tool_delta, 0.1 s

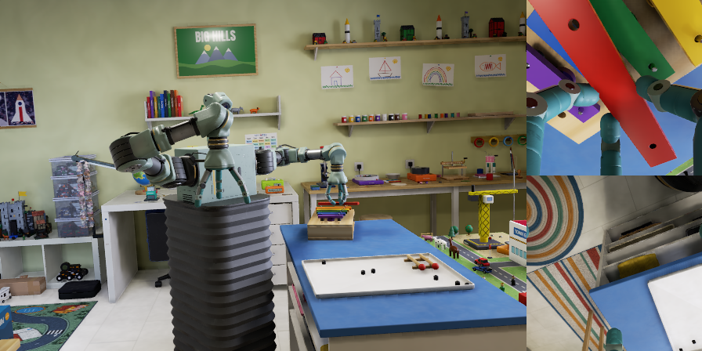R -135 226 1444, 0 100 0, 77 0 64, 142, tips 0 -82 147, 71 41 147, -71 41 147. L 339 404 2316, 0 100 -1, 39 1 92, 31, tips 0 29 146, 16 -13 144, -16 -13 143. Base. Camera 557, -1 11 99, 100 5 0

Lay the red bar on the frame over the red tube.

R500500500500500500500 L526566488499500487485t500488496i496507497m503506498 B500500500
